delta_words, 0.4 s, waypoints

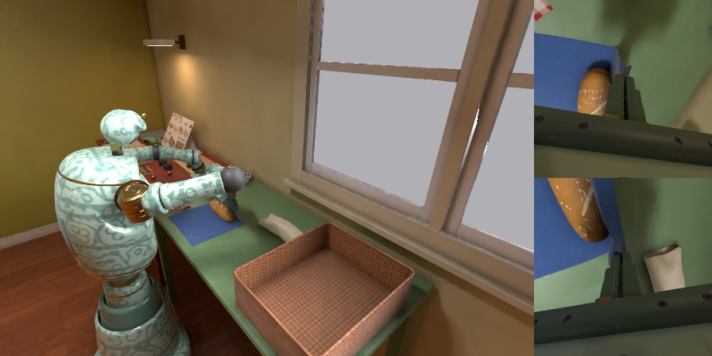R -155 708 1189, 31 92 24, 73 -39 57, 3. L -311 707 1387, 30 92 25, 73 -39 56, 2. Base. Camera 819, 0 43 90, 100 0 0

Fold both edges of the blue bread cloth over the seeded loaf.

R left 25 down 23 near 20 tipaway 5 tipright 6 open 3 L left 25 down 24 near 19 tipaway 5 tipright 6 close 2 B500500500
